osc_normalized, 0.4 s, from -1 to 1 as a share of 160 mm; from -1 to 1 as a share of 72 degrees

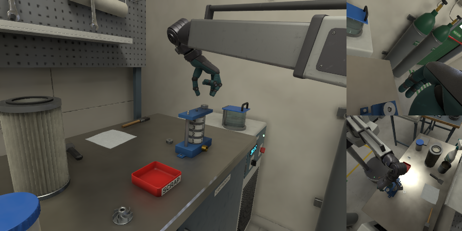R 739 -300 209, 0 1 -100, -61 -80 -1, 40, tips 15 20 122, 24 76 123, 6 75 123, -8 32 79, -18 32 70. Base. Camera 330 340 319, 64 -72 -26, -74 -67 4

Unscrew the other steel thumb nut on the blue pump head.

[0.002, -0.003, -0.183, 0.000, 0.000, 0.000, 0.13, 0.000, 0.000, 0.000, 0.000, 0.000, 0.000, 0.000, 0.000, 0.000, 0.000, 0.000, 0.000, 0.000, 0.000, 0.000, 0.000, 0.000, 0.000]
